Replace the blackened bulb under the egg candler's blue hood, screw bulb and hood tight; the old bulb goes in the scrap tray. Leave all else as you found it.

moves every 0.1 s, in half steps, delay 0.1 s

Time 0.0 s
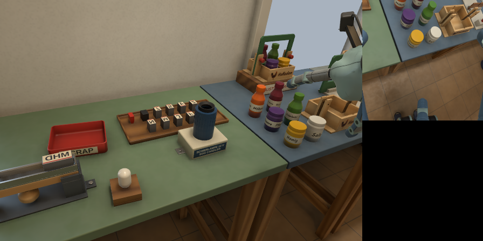C533 R577553359522565573595503469142t500418647i571541647m429541647e608441291

hold
B501502500
B505507500
B510515500
B515522500
B519528500
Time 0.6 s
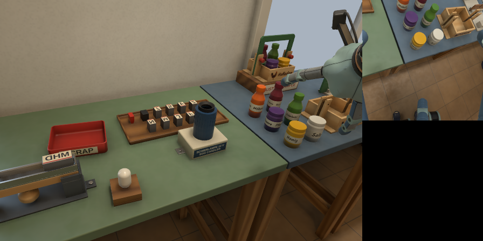C533 R572553362522564573595503469142t500418647i571541647m429541647e602441295

B521531501
B522533501
B522532500
B521530500
B519527500
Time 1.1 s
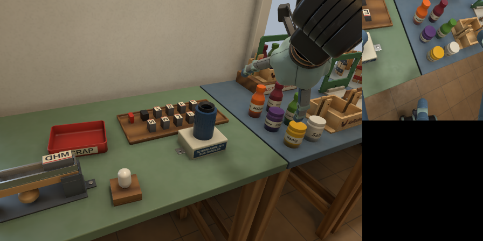C533 R553553373522565573595503469142t500418647i571541647m429541647e584441305

B515522501
B510515500
B505508500
hold
hold
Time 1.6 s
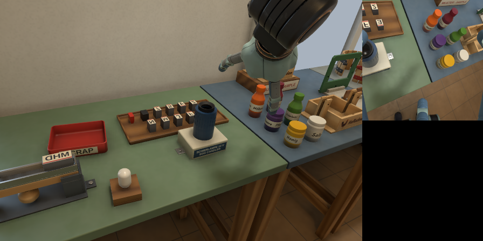C533 R545553377522565573595502469142t500418647i571541647m429541647e577441309

R500500500502508507500t500505500i495497500m505497500 B500500500
R496502502502516515500t500512500i490494500m510494500
R490504505505530528500t500511500i490494500m510494500
R492502506510544540500t500509499i491495499m509495499
R492502506512556550500t500506500i491495500m509495500
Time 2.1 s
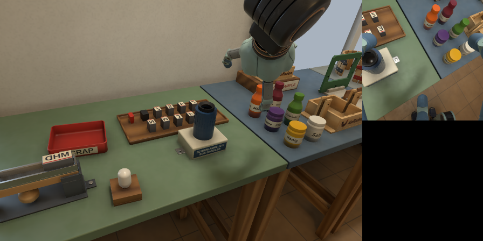C533 R544553378524566571583523450121t500431647i559534647m441534647e575442310

R488504508513566557500t500505500i490495500m510495500
R485504508515572561500t500506500i490494500m510494500
R485504508516572560500t500507500i490494500m510494500
R486504509519574560500t500508500i492495500m509495500
R488504508519574557500t500508500i496498500m504498500
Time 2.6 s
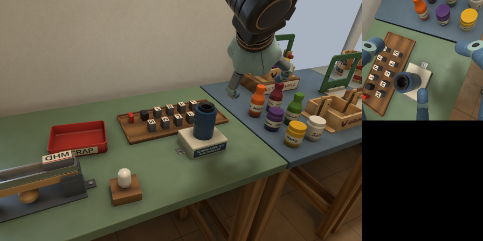C533 R541555380531571563513562423092t500441647i545526647m456526647e572444313

R486504507519576557500t500508500i497498500m503498500
R485504508520576555500t500504500i499500500m501500500
R486506509522578554500t500505500i488493498m512493498
R488506508519576551500i499499500m501499500
R488504508520578550500t500510499i490494498m510494498
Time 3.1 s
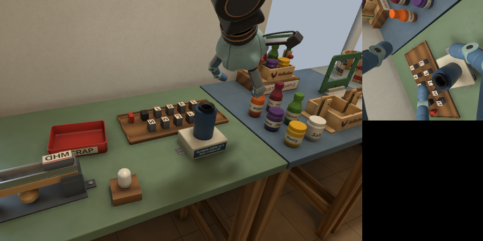C533 R537556382535577553433560457074t500450647i537521646m463521646e568447316

R489504509520580550500t500502500i505503501m495503501
R486504509521582548500t500499500
R486502509521582545500
R488504508520582544500
R489504509520584544500
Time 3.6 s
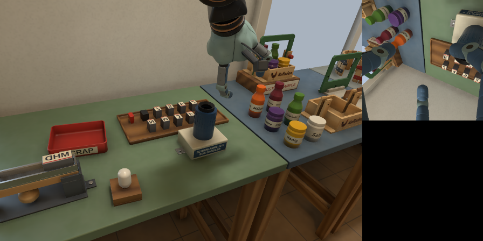C533 R534557383536583542407528525079t500452647i541524647m459524647e567449319

R489504509520584541500
R488504508519584538500
R488504508518586537500
R486504509518588537500
R488504511518588534500
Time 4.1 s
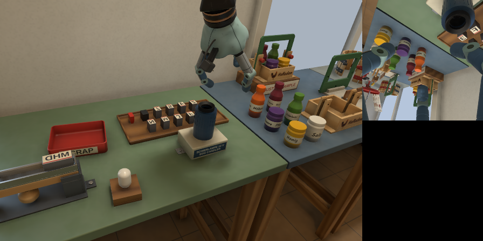C533 R531559385533590530454488588080t500452647i542524647m459524647e566451323

R489504509516588533500
R488506508515588532500
R488508508513590530500
R489512509512592529500
R489514509510590528500
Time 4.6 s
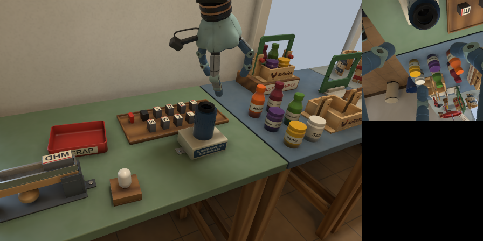C533 R527560387526595517540473588080t500452647i542524647m459524647e565454327

R489516509509592526500
R489516506507592525500
R488518508506594524500
R489518509504592522500
R489518509501592520500
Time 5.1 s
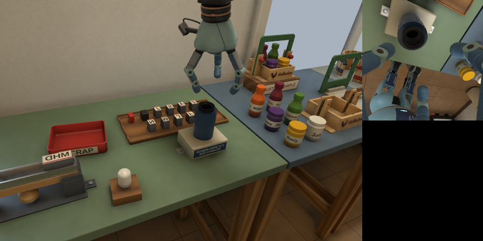C533 R523566389512599506598487513080t500452647i542524647m459524647e566457332

R491518508500592518500
R489516506500584516500
R492512506499570513500
R495510503499550510500
R496506502498532506500
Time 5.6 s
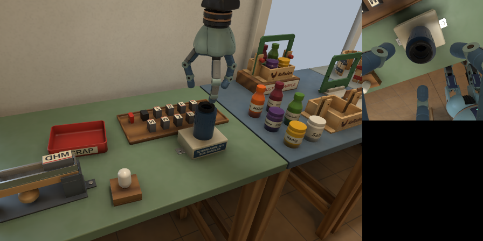C533 R521569391502600501586499449080t500452647i542524647m459524647e567459335

R499502501
R500500500500504500500
R500500500
hold
R500502500t500505500i496498500m504497500
R500508497
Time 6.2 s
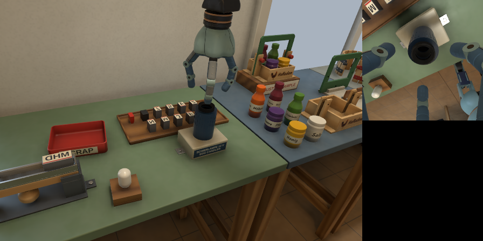C533 R520570391500600500580500440080t500452647i542524647m459524647e567459335

R500518494500498500500t500505500i496497500m504497500
R501536493t500505500i495497500m505498500
R501550493500498500500t500505500i495497500m505498500
R500558494t500505500i495497500m505497500
R500560497t500505500i495497500m505497500
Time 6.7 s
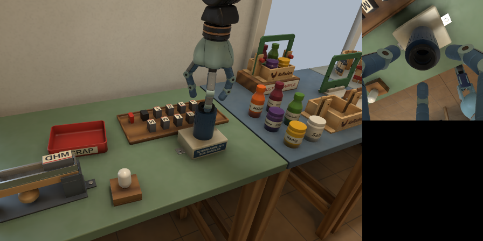C533 R520579390500600500581500441064t500461647i535520647m466520647e564463338

R500552500501498501500t500505500i495497500m505497500
R500538500t500505500i495497500m505497500
R500524500t500505500i499500500m505497500
R500516500t500499500m505497500
Rt500501499i497498499m502499499
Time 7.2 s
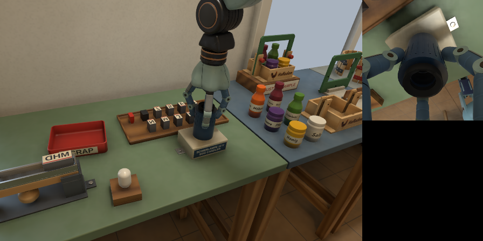C533 R520589390500600500582500442053t500466647i531518647m472516647e562467341

Rt500514496i482489493m516491493
Rt500527490i468481484m529483484
Rt500534484i460476474m538478474
Ri461476475
Rm537479475
R500500500500496500500
R500498500500478500500
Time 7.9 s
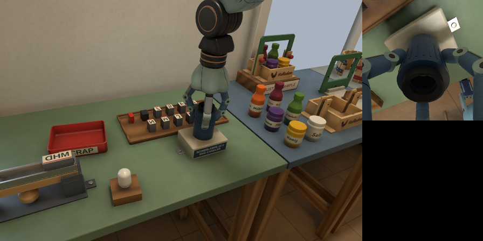C533 R520590389500600501582500442048t500468646i529518646m474515646e562468341

R500498500500454500500
R501498499500428500500i463473475
R501498499500406500500
R501498501500398500500i464473475m539481475
R501498501501398499500
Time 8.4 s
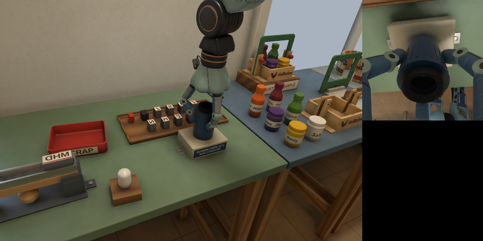C533 R520590389500600500599500490048t500468646i528518646m474514646e562468341

R501498501501396499500
R501498501500396500500
R500498503500396500500
R500498503501394499500
R499498501501396499500
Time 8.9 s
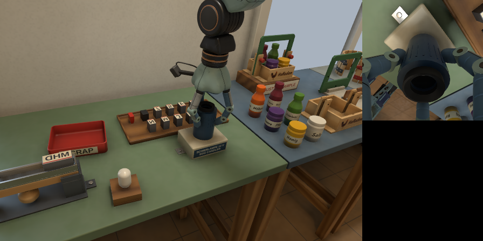C533 R521590390500600500565500576048t500468646i529518646m474515646e562468342

R499498501500396500500
R499498501500398500500
R499498501501398499500
R497498500503398500500
R497498500501398501500i463473475
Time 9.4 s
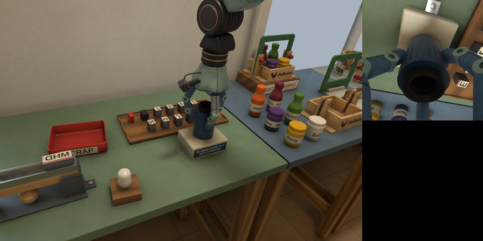C533 R521590390500600500465500594048t500468646i529518646m474515646e562468342

R497498500500396500500
R497498500501394499500
R497498500501396499500
R499498499500396500500
R497498497500396500500
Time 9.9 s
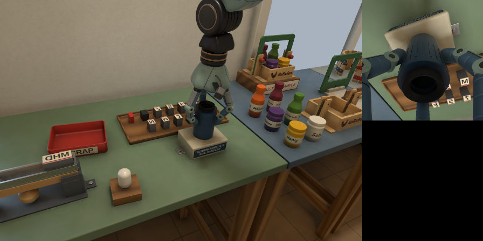C533 R521590391500600500405500532048t500468646i529518646m475515646e562468342

R497498497501396501500
R497498497501398501500
R500498497500396500500
R500498497501398499500
R500498497501396501500
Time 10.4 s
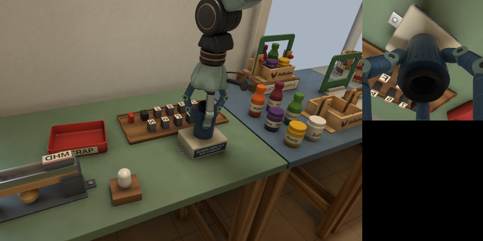C533 R520590390500600500420500440048t500468646i529517646m475515646e562468342

R500498497500394500500
R500498497500398500500
R501498499500398500500
R501498499501402501500t500525490i470479484m529483484
R501498499501418501500t500509497i489492496m511494496
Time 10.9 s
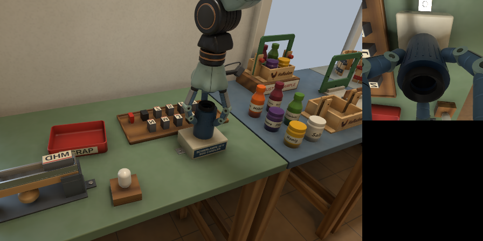C533 R520590390500600500505500400048t500468646i529517646m475515646e562468341

R501498499500440500500t500499500i501500500m499500500
R503500500500468500500t500497500i502501500m498501500
R501500501500498500500t500496500i504502500m496502500
R503500503500544500500t500493500i505502500m492505500
R501500501500582500500t500495500i503501500m492505500
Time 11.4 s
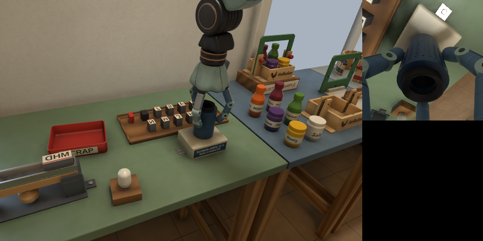C533 R520589390500600500543500410057t500463646i533519647m471517647e562467341

R501500501499598501500t500498500m495502500
R500500500499602501500m499500500
R500500500500602500500
R499500499500604500500
R500500500500602500500
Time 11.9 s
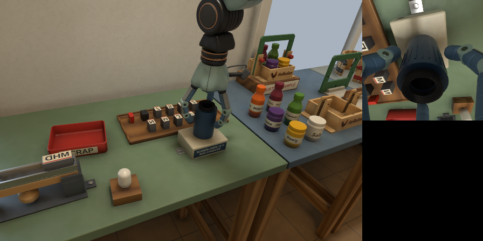C533 R520589390500600500454500411065t500460646i535520647m465520647e562467341

R500500500499602501500
R500500500499604501500
R500500500499602501500
R500500500500602500500
R500500500499602499500i499500500m501499500
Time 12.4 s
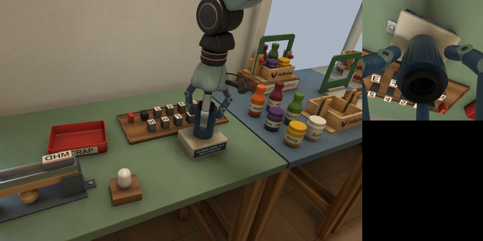C533 R520589390499600500403499478064t500460646i535520647m465520647e562467341

R500500500499602501500t500504500i494497499m505497499
R500500500499604501500t500500501i499500500m501500500
R500500500499602501500t500500501
R500500500500602500500t500499500
R500500500500602500500
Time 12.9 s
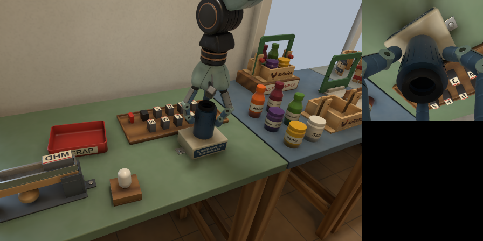C533 R520589390500600500433500574061t500461647i533519646m467519646e562467341

R500500500499598501500t500506500i496497500m504497500
R500500500499582501500t500505500
R500500500500560500500t500505500i496497500m504497500
R500500500500532500500t500505500i496498500m504498500
R500500500500502500500t500501500i496498500m499500500
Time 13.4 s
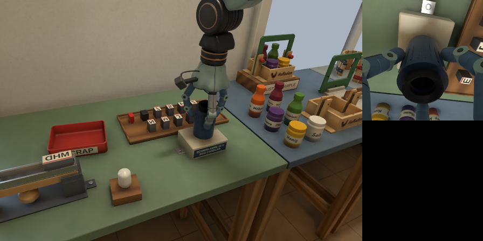C533 R520589390500600500497500600054t500465647i530517647m470518647e562467341

R500500500500458500500t500512496i486492495m515491495
R500500500500420500500t500524490i472483485m529483485
R500500500501404499500t500533484i462477475m540478475
R500500500501396499500i463478476m538479476
R500498500500398500500t500531485
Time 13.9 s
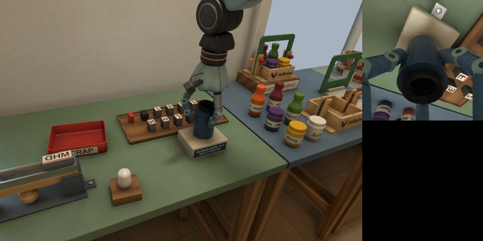C533 R520589390500600500445500584048t500468646i527517646m472516646e562467341

R500498500500398500500i464477477
R500498500501396499500
R500498500501398499500
R499498501500398500500
R499498501500398500500
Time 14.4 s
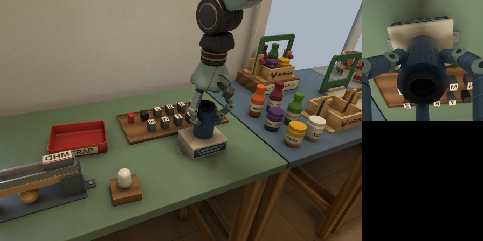C533 R521589390500600500401500512048t500468646i527517646m472516646e562467341

R500498500501396499500
R499498499501400499500
R499498499500398500500
R500498500501396501500
R500498500501398501500
